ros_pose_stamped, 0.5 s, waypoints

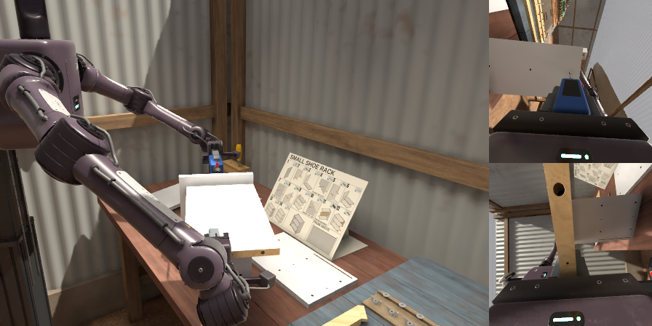R 452 -434 317, 10 99 2, 0 2 -100, 16. L 536 20 325, -9 -100 -1, 0 -1 100, 42. Base. Camera 346 -1115 711, 23 92 -31, 97 -24 1
right_pose: {position: {x: 0.4517, y: -0.4341, z: 0.3170}, orientation: {x: -0.700, y: 0.034, z: -0.036, w: 0.712}}
right_gripper: {position: 0.0159}
left_pose: {position: {x: 0.5365, y: 0.0200, z: 0.3246}, orientation: {x: 0.708, y: -0.033, z: -0.033, w: 0.704}}
left_gripper: {position: 0.0418}
base: {forward: 0.0000, left: 0.0000, turn_left: 0.000}

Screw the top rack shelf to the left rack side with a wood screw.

right_pose: {position: {x: 0.4525, y: -0.4300, z: 0.3168}, orientation: {x: -0.706, y: 0.024, z: -0.035, w: 0.707}}
right_gripper: {position: 0.0000}
left_pose: {position: {x: 0.5324, y: -0.0058, z: 0.3260}, orientation: {x: 0.707, y: -0.034, z: -0.034, w: 0.705}}
left_gripper: {position: 0.0318}
base: {forward: 0.0000, left: 0.0000, turn_left: -0.001}
